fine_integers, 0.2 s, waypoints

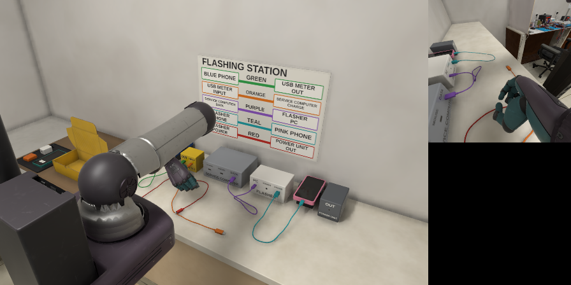R 536 150 998, 51 -32 -80, -59 -80 -6, 0, tips 18 36 106, 19 58 108, 6 43 74, -10 40 66, -21 39 60. Base. Camera -258 -480 1723, 73 50 -47, 56 -83 -2
53581,14971,99828,26954,-9130,9317,0,1762,3579,10641,1867,5789,10785,619,4323,7435,-974,4023,6627,-2122,3892,5984,0,0,0

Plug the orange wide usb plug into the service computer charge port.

51333,11261,99624,25575,-11593,8496,47,1777,3584,10689,1873,5840,10832,612,4324,7446,-976,4025,6636,-2099,3895,5992,-3,0,0
